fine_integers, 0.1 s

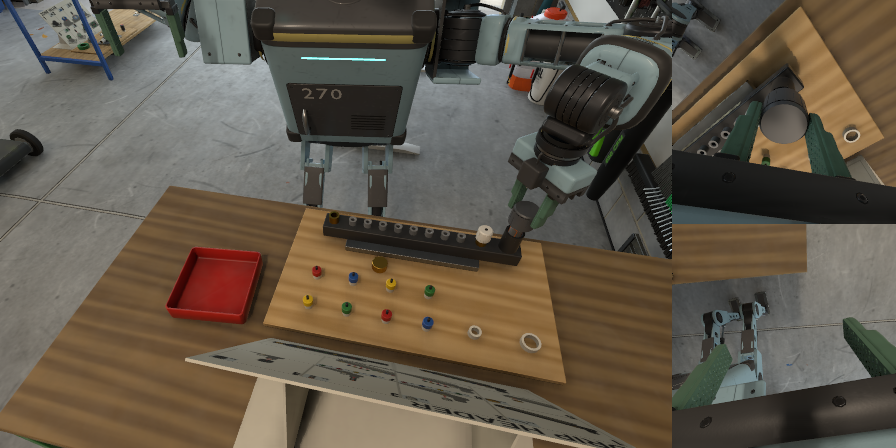R 253 -350 324, 0 0 -100, 0 -100 0, 110. L 462 330 154, 0 0 -100, 87 49 0, 43. Base. Camera 942 42 629, -67 -5 -74, -7 100 -1
25289,-35036,32424,-31412,10,-11,11000,46177,33024,15421,-15785,-27158,-30,4293,0,0,0

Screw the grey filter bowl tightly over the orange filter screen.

25282,-35031,32415,-31408,8,-4,11000,46202,32889,14899,-15789,-27156,-30,3316,-4,9,0
